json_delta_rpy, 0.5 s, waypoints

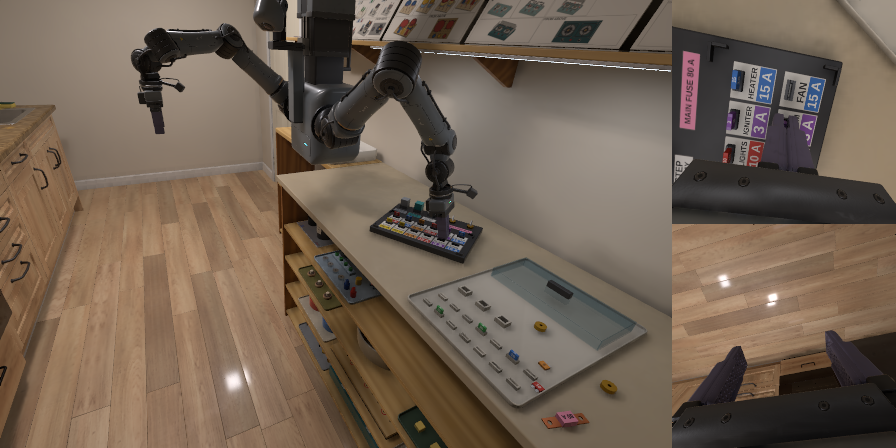R 566 -112 279, 0 0 -100, 0 100 0, 94. L -206 531 52, -14 21 -97, 84 54 0, 4. Base. Camera 509 1234 572, -38 -79 -47, -91 41 5

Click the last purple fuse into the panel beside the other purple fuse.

{"right": {"position": {"x": -0.1, "y": -0.8, "z": 0.3}}, "left": {"position": {"x": 0.0, "y": 0.1, "z": -1.8}, "rotation": {"roll": -0.2, "pitch": 0.0, "yaw": -0.1}, "grip": 0.24}, "base": {"forward": 0.2, "left": 0.0, "turn_left": 0.0}}
